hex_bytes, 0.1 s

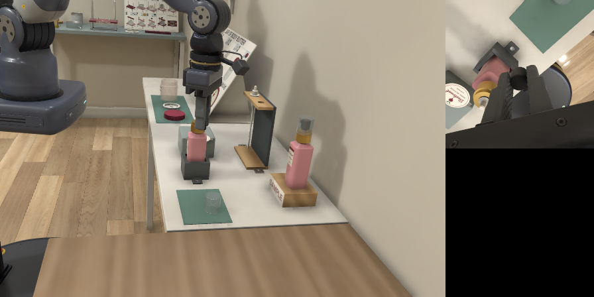R -18 304 860, 0 100 -1, -27 -1 -96, 19. Base. Camera 464, 3 39 92, 100 -9 0

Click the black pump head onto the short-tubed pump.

7A07377797FA8037D9FFF800800800
